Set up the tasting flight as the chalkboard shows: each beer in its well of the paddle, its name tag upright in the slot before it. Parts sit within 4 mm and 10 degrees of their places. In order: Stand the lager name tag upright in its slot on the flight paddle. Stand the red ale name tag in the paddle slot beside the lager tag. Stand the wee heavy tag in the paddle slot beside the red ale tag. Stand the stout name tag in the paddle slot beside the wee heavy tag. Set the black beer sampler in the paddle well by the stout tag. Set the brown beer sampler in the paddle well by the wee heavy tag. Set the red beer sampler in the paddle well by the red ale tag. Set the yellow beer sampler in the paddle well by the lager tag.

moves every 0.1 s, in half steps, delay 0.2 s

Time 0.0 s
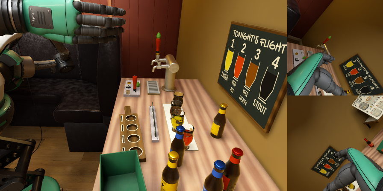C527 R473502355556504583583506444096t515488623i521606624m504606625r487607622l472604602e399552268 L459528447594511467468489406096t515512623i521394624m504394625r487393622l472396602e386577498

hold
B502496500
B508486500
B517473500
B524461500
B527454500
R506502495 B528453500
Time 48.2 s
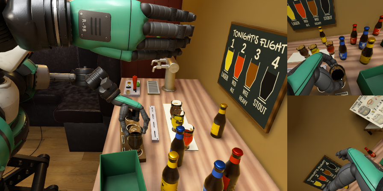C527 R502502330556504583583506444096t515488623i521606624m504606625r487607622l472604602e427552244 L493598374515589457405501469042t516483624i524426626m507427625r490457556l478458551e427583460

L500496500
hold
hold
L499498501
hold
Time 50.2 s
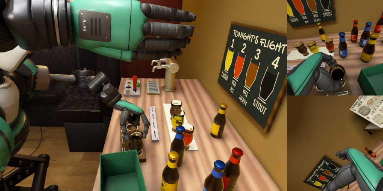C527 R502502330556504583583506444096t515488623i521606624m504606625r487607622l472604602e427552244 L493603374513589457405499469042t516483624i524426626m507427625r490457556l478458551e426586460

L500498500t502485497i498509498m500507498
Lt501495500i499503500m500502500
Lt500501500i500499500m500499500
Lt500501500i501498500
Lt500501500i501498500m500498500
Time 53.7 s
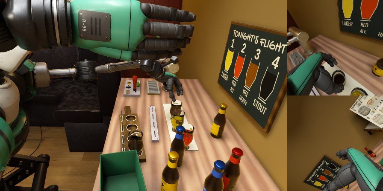C527 R502502330556504583583506444096t515488623i521606624m504606625r487607622l472604602e427552244 L538593433539589477450500413060t515491625i524416626m507416625r490460566l479461560e431573457

hold
L500500497
hold
hold
L499500501
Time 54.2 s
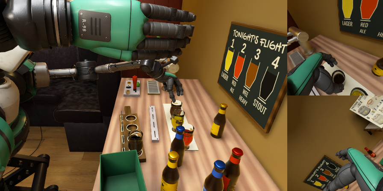C527 R502502330556504583583506444096t515488623i521606624m504606625r487607622l472604602e427552244 L538593432539589477450500413060t515491625i524416626m507416625r490460566l479461560e432574457

hold
L500506500
L500516500
L500530500500498500500t500496500i500504500m500505500
L499540501
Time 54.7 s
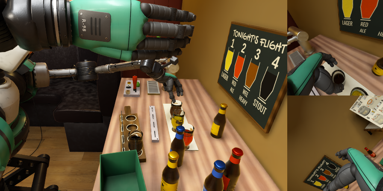C527 R502502330556504583583506444096t515488623i521606624m504606625r487607622l472604602e427552244 L538594432539589477450500413060t515491625i524416626m507416625r490460566l479461560e431574457

L500540500i500505500m500505500
L500530500t500496500i500505500m500505500e496508504
L500516500i500506500m500505500
Lt500496500i500506500m500505500
Lt500496500i500506500m500505500
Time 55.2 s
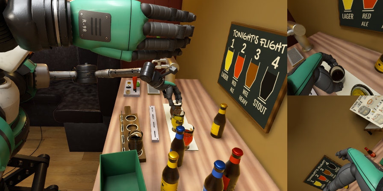C527 R502502330556504583583506444096t515488623i521606624m504606625r487607622l472604602e427552244 L538603433539589478451500413049t515486625i524422626m507422625r490460566l479461560e431578457

Lt500500499i499501500m500505500
Lt500496499i499503499m500501499
Lt501488498i499506498m500503498r500500498l500500498
Lt501480497i499509498m499506498r500500497
L499494501t502479497i499509498m499508498l501500497
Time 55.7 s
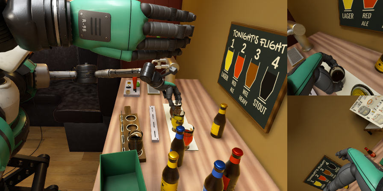C527 R502502330556504583583506444096t515488623i521606624m504606625r487607622l472604602e427552244 L538603433539589478451500413044t515485624i524427625m507426625r490460566l479461559e430578457

L497484500499502499500i499510498m500509498r500500497l501499497
L485474495499506499500i499511498m500509498r500500497
L465470488500510500500l500500498
L446472476500518500500r500500497l500500498
L432478461500526500500
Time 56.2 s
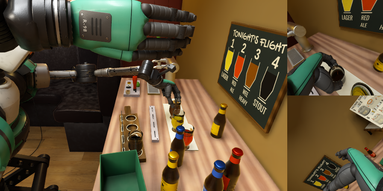C527 R502502330556504583583506444096t515488623i521606624m504606625r487607622l472604602e427552244 L536600432539589476449499414042t515484624i524427625m506427625r490460561l479460555e430577459

L429484451500530500500r500499497l500499498e464504538
L432490446501532501500e469502531
L436494442501532501500e473504524
L442496439500534500500t501481496i499510498r500499498l500499498e479508519
L445496436500534500500e485506513
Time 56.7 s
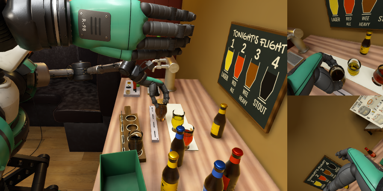C527 R502502330556504583583506444096t515488623i521606624m504606625r487607622l472604602e427552244 L516596418531589467427500432042t515484624i524427625m506427625r490459558l478459553e420579469

L445498434500534503500e490506509
L444498432499532501500r500498499e491504505
L442500434500532500500
L445500439500528500500
L449504449500522500500
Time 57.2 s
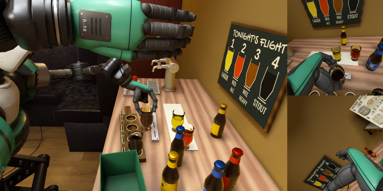C527 R502502330556504583583506444096t515488623i521606624m504606625r487607622l472604602e427552244 L502596402521589460411500454042t514484624i524427625m506427625r490458556l478459551e417580472

L459506467500514500500
L474508483499508501500
L486508494499504501500
hold
hold
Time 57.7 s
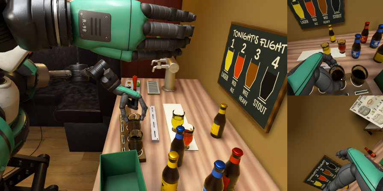C527 R502502330556504583583506444096t515488623i521606624m504606625r487607622l472604602e427552244 L491598392514589457405500468042t514484624i524427625m506427625r490457556l478459551e415583473

hold
hold
hold
L500502497504502502500
L502504496507502505500
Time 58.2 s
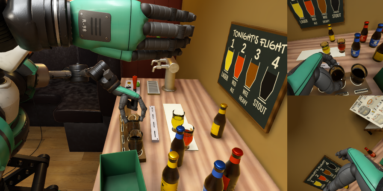C527 R502502330556504583583506444096t515488623i521606624m504606625r487607622l472604602e427552244 L491598392514589457405500469042t514484624i524427625m506427625r490457556l478459551e415583473

L503506497
L501508499
L499510501
L499508501
L500508500
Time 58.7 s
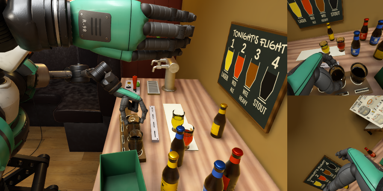C527 R502502330556504583583506444096t515488623i521606624m504606625r487607622l472604602e427552244 L491600392512591460405499469042t514484624i524427625m506427625r490457556l478459551e416583471

L500508500
L500508500
L499506501
hold
L499500499
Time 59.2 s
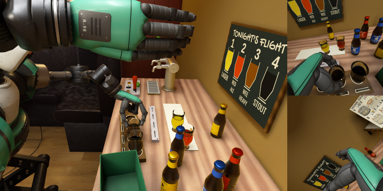C527 R502502330556504583583506444096t515488623i521606624m504606625r487607622l472604602e427552244 L491603392512591460405499469042t514484624i524427625m506427625r490457556l478459551e416584472

hold
hold
L500500500500498500500t502485498i499508499m500507498
Lt500495500i500503500m500502500
Lt500501500i500499500m500499500
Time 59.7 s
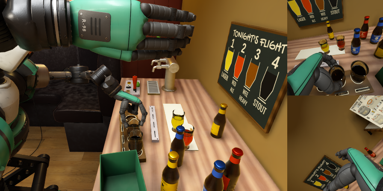C527 R502502330556504583583506444096t515488623i521606624m504606625r487607622l472604602e427552244 L491603392512591460405499469042t514484624i524427625m506427625r490457556l478459551e416585472

Lt500501500
Lt500501500i500498500m500498500
Lt500502500i500497500m500497500
Lt500505500i500493500m500493500r500501501l500501501
Lt500506500i500491500m500491500r500501502
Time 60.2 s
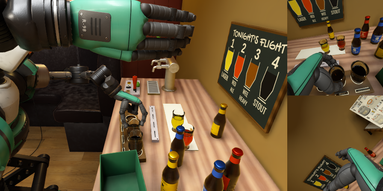C527 R502502330556504583583506444096t515488623i521606624m504606625r487607622l472604602e427552244 L491603392512591460405499469046t515486624i524425625m506425625r490457556l478459551e416585472

Lt500503500r500502506l501502505
Lr500501504l501501504
L500494500i499499500r500503504
L500482500r500501505l500500502e504486502
L500462500e508476500
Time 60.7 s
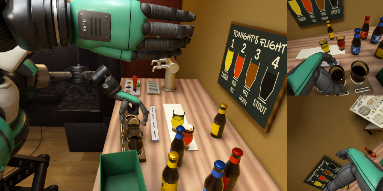C527 R502502330556504583583506444096t515488623i521606624m504606625r487607622l472604602e427552244 L491603392512591460405499469060t514491624i524416625m506416625r490459561l479461555e416585472

L503438500l500500502
L519432497500496500500r500500502l500500502
L558454493500486500500
L593482489499480499500l500500502
L604498487497474497500
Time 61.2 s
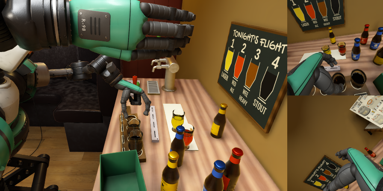C527 R502502330556504583583506444096t515488623i521606624m504606625r487607622l472604602e427552244 L495590391513591460406499466060t514491624i523416625m506416625r491460566l478461558e419579470

L604502487497470497500e551482437
L604504487497470497500e549480432
L603508488497472497500e543484426
L600512488497474497500e539484421
L587512489499478496500
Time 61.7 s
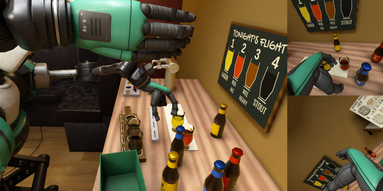C527 R502502330556504583583506444096t515488623i521606624m504606625r487607622l472604602e427552244 L526590388524590463418498442060t514491624i523416625m506416625r491460566l478461559e436573449

L561514493500486497500
L537510496500492497500
hold
hold
hold
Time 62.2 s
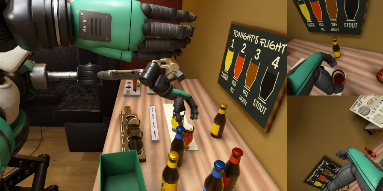C527 R502502330556504583583506444096t515488623i521606624m504606625r487607622l472604602e427552244 L541593386529589466426499433060t514491624i523416625m506416625r491460566l478461559e441571436

L500500500
L500504500
L501514501499498499500
L500528503t501495500i500504500m500504500
L500540503i500505500m500505500
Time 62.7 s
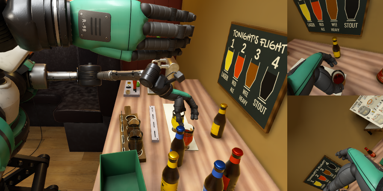C527 R502502330556504583583506444096t515488623i521606624m504606625r487607622l472604602e427552244 L541594386530589466426499433060t514491624i523416625m506416625r491460566l478461559e441571436

L500542500t500495500i500505500m500505500
L500532500t500496500i500505500m500505500
L500518500t500496500i500505500m500505500
Lt500496500i500505500m500505500
Lt500496500i500505500m500505500
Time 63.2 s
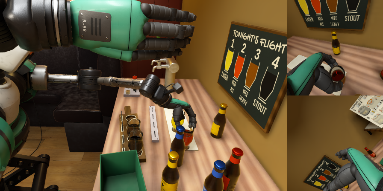C527 R502502330556504583583506444096t515488623i521606624m504606625r487607622l472604602e427552244 L541603386531589466426499433048t515485624i523422625m506422625r491460566l478461559e440576437

Lt500501500i501500500m500502500
Lt500494499i500503499m500502499r500500499
Lt501486498i499506499m500505498r500500497l501500498
Lt501479496i499509498m500508497
L499494501t502481497m500508498r500500497l501500497
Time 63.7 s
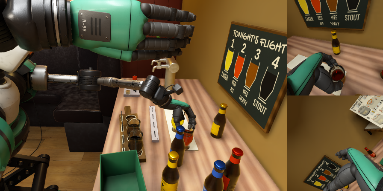C527 R502502330556504583583506444096t515488623i521606624m504606625r487607622l472604602e427552244 L541604386531589466426499432043t515483624i524425625m506426625r491460565l478461559e440577437

L497486500500502500500t502481497i499511499m500509498r500500497
L489476502500504500500l501500498
L469468507500506500500i499511498r500500497l500500498e490490533
L445468517500510500500t502481496l500500498e479494557
L426476529500516500500r499500497l500500498e465506578
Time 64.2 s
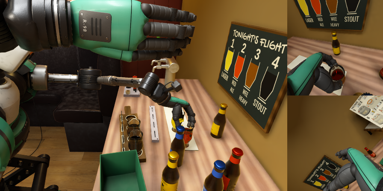C527 R502502330556504583583506444096t515488623i521606624m504606625r487607622l472604602e427552244 L539600386530589465425499434042t515482624i524425626m506426625r491460561l479460556e440576438

L416486541500520500500e453514588
L413492547500522500500r500499498l500499498
L414494548500524500500
L416496550501524501500
L416498550501524501500t503481496r499499499l500499499
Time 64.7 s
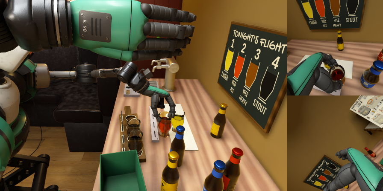C527 R502502330556504583583506444096t515488623i521606624m504606625r487607622l472604602e427552244 L516596397524589460414500449042t515483624i524426625m506426625r490460558l479460553e426579463

L413500547501522501500e419502568
L416502541501520501500
L423504532501516501500r500498499l500499499
L440508520499512501500
L463510510499508501500
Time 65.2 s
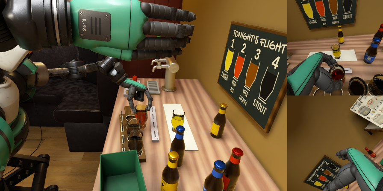C527 R502502330556504583583506444096t515488623i521606624m504606625r487607622l472604602e427552244 L496596408517589458407501464042t515483624i524426625m506426625r490459557l478459552e410580477

L480510505
L490504501501502501500
hold
hold
hold
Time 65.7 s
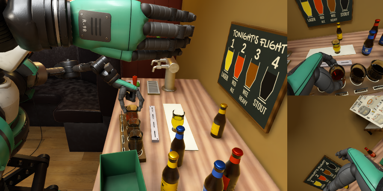C527 R502502330556504583583506444096t515488623i521606624m504606625r487607622l472604602e427552244 L488598410514589457405500469042t515483624i524426625m506426625r490457556l478458551e400581482

L501500501
L501502501500500503500
L501506501
L500506500
L500508500
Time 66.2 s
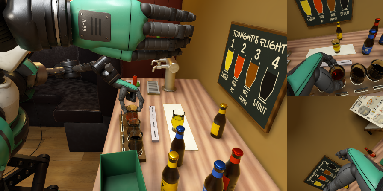C527 R502502330556504583583506444096t515488623i521606624m504606625r487607622l472604602e427552244 L488599410513589457405499469042t515483624i524426625m506426625r490457556l478458551e401581482

L500508500
L499508501
L497508500
L499508499
L500508500
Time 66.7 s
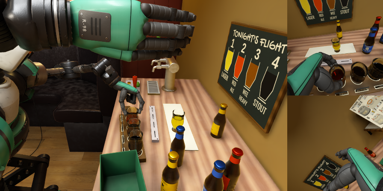C527 R502502330556504583583506444096t515488623i521606624m504606625r487607622l472604602e427552244 L488601410513589457405499469042t515483624i524426625m506426625r490457556l478458551e400582482

L500506500
hold
hold
L500500500t501488498i499506499m500505499
Lt500498500i500501500m500501500
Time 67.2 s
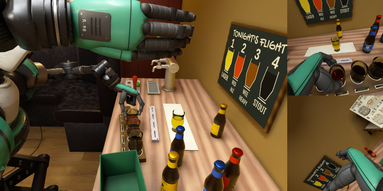C527 R502502330556504583583506444096t515488623i521606624m504606625r487607622l472604602e427552244 L488603410513589457405499469042t515483624i524426625m506426625r490457556l478458551e400583482

Lt500501500i500499500m500499500
Lt500501500i500498500m500498500
Lt500501500i500498500m500498500
Lt500502500i500497500m500497500
Lt500507500i500493500m500492500r500501502l500501502
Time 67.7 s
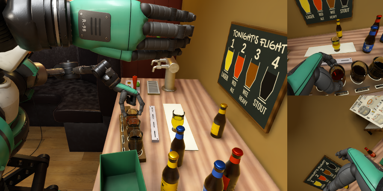C527 R502502330556504583583506444096t515488623i521606624m504606625r487607622l472604602e427552244 L488603410513589457405499469046t515485624i524424625m506425625r490457556l478458551e400583482

Li500493500m500492500r500501504l500501503
Lt500504500r500503505l501502505
Lr500501506l500501503
Ll501502504
L500490500r500499503
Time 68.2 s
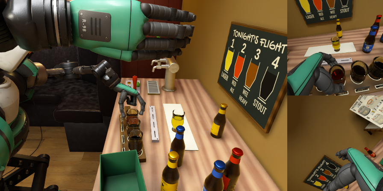C527 R502502330556504583583506444096t515488623i521606624m504606625r487607622l472604602e427552244 L488603410513589457405499469060t515491624i524416625m506416625r490460561l478460555e400583482

L500476500r500500502l501501503
L500456500500498500500r500500502
L504442499500496500500e520472498
L534446502500488500500l500500501
L566460502500478500500
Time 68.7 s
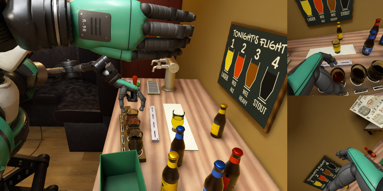C527 R502502330556504583583506444096t515488623i521606624m504606625r487607622l472604602e427552244 L489596410513589457405499468060t515491624i524416625m506416625r490460565l479461559e401581482

L582476501500470500500
L585488501500466500500
L581496502501464499500
L578500502500464497500
L581504502500466497500e552484447
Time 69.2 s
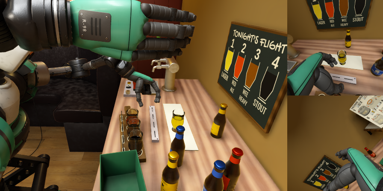C527 R502502330556504583583506444096t515488623i521606624m504606625r487607622l472604602e427552244 L508589411522589461416498446060t515491624i524416625m506416625r490459566l479461560e416576473

L582508501501466499500e552482442
L582510501501468499500e550486436
L576516501500472497500e544490436
L558514501500480497500
L537514502501488499500
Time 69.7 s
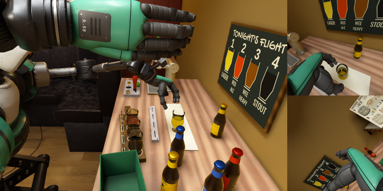C527 R502502330556504583583506444096t515488623i521606624m504606625r487607622l472604602e427552244 L530590411533590471436499424060t515491624i524416625m506416625r490459566l479461560e431572458

L517510501
hold
L499500501499498499500
hold
L499500501500500500500
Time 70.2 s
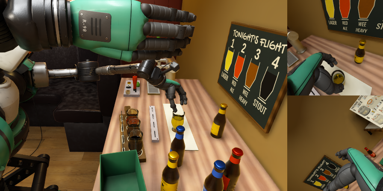C527 R502502330556504583583506444096t515488623i521606624m504606625r487607622l472604602e427552244 L537593412536589473442499419060t515491624i524416625m506416625r490459566l479461560e435572450

L500502500
L501512501
L500524503500502500500t500497500i499503500m500503500
L500536503t500495500i499505500m500505500
L500544500i500505500m500505500
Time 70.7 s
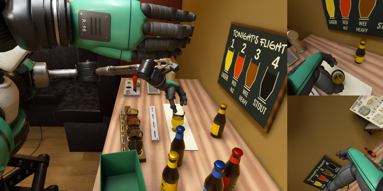C527 R502502330556504583583506444096t515488623i521606624m504606625r487607622l472604602e427552244 L537596412536589473442499419060t515491624i524416625m506416625r490459566l479461560e435573450

L500536500t500496500i500505500m500505500
L500522500t500496500i500505500m500505500
L500508500t500496500i500505500m500505500
Lt500496500i500505500m500505500
Lt500501500i500500499m500505500
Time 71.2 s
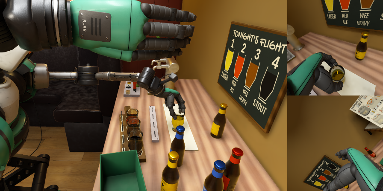C527 R502502330556504583583506444096t515488623i521606624m504606625r487607622l472604602e427552244 L537603412536589473441499419046t515485625i524424626m506424625r490459566l479461560e434577451

Lt500496499i500502499m500502499
Lt500488498i499505499m500504498r500500498l500500498
Lt501480497i499509499m500506498r500500497l501500497
Lt501480497i499509499m500508498
L499490499i499510499m500509498r500500497l501499497
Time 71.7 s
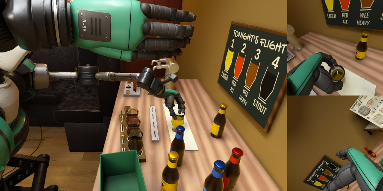C527 R502502330556504583583506444096t515488623i521606624m504606625r487607622l472604602e427552244 L537604412536589473441499419043t515483624i524426625m506426625r490459564l479461558e434577451

L496480501500502500500i499511498r500500497
L478470506500506500500l500500498
L458466514500512500500r500500497l500500498e477490546
L437470522501518499500e459496565
L419480527501522499500t502481496r500499497l500499498e443504574
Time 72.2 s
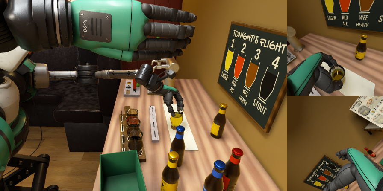C527 R502503330556504583583506444096t515488623i521606624m504606625r487607622l472604602e427552244 L534599413535589472439499421042t515483624i524426625m507427625r490460561l479460555e433576453

L412486528500526500500e431508576
L411494530501530501500e426508573
L412496528501530501500r499499498l500499499
L411496527501530501500
L411498527500528500500
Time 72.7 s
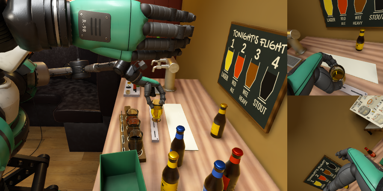C527 R502503330556504583583506444096t515488623i521606624m504606625r487607622l472604602e427552244 L512596420529590466422501437042t515483624i524426625m507427625r490459558l479460552e418577472

L412502528499526501500
L424504523500522503500
L440504520501516501500
L460508512500510500500
L478510506
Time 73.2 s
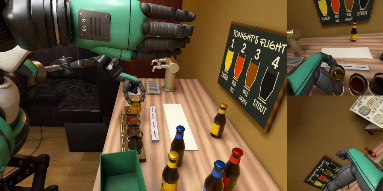C527 R502502330556504583583506444096t515488623i521606624m504606625r487607622l472604602e427552244 L490596427520590461410500456042t515483624i524426625m507427625r490458556l478459551e395578485

L491504502
hold
hold
L500498500500502500500
hold
